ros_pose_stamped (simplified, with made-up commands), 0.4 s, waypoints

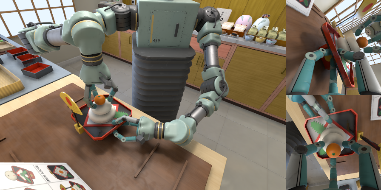R 410 -291 165, 1 0 -100, 7 -100 0, 53, tips 0 -34 147, 30 18 147, -30 17 146. L 465 -235 73, -26 -96 -12, -4 -11 99, 20, tips 0 19 146, 13 -8 147, -16 -10 146. Base. Camera 816 -183 515, -77 10 -63, 8 100 5
right_pose: {position: {x: 0.4105, y: -0.2914, z: 0.1654}, orientation: {x: -0.999, y: -0.033, z: -0.003, w: 0.001}}
right_gripper: {position: 0.0528}
right_thumb: {thumb_x: 0.0000, thumb_y: -0.0342, thumb_z: 0.1466}
right_index: {index_x: 0.0298, index_y: 0.0176, index_z: 0.1467}
right_middle: {middle_x: -0.0297, middle_y: 0.0172, middle_z: 0.1462}
left_pose: {position: {x: 0.4646, y: -0.2346, z: 0.0730}, orientation: {x: 0.741, y: -0.101, z: -0.086, w: 0.658}}
left_gripper: {position: 0.0196}
left_thumb: {thumb_x: 0.0000, thumb_y: 0.0189, thumb_z: 0.1463}
left_index: {index_x: 0.0134, index_y: -0.0078, index_z: 0.1465}
left_middle: {middle_x: -0.0163, middle_y: -0.0097, middle_z: 0.1464}
base: {forward: 0.0000, left: 0.0000, turn_left: 0.000}

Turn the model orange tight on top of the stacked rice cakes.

right_gripper: {position: 0.0529}
right_thumb: {thumb_x: 0.0000, thumb_y: -0.0336, thumb_z: 0.1464}
right_index: {index_x: 0.0301, index_y: 0.0181, index_z: 0.1466}
right_middle: {middle_x: -0.0300, middle_y: 0.0172, middle_z: 0.1458}
left_gripper: {position: 0.0073}
left_thumb: {thumb_x: 0.0000, thumb_y: 0.0152, thumb_z: 0.1464}
left_index: {index_x: 0.0075, index_y: -0.0036, index_z: 0.1467}
left_middle: {middle_x: -0.0101, middle_y: -0.0055, middle_z: 0.1464}
base: {forward: 0.0000, left: 0.0001, turn_left: 0.000}
